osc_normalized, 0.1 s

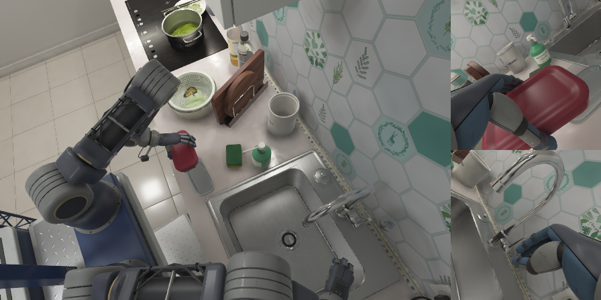R 706 -370 1033, 38 19 -91, 82 39 43, 5, tips 13 30 104, 18 48 105, 4 48 105, -11 49 102. L 509 254 950, 17 -33 -93, -96 17 -24, 81, tips 13 16 100, 18 -94 101, 3 -91 104, -11 -101 95. Camera 517 -273 1866, 13 42 -90, 84 -52 -12

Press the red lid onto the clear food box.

[0.000, 0.000, 0.000, 0.000, 0.000, 0.000, 0.87, 0.000, 0.000, 0.000, 0.000, 0.000, 0.000, 0.000, 0.000, 0.000, 0.000, 0.000, 0.000, -0.017, -0.134, 0.007, -0.010, -0.038, 0.013, -1.00, 0.000, 0.000, 0.000, 0.000, 0.000, 0.000, 0.000, 0.000, 0.000, 0.000, 0.000, 0.000]
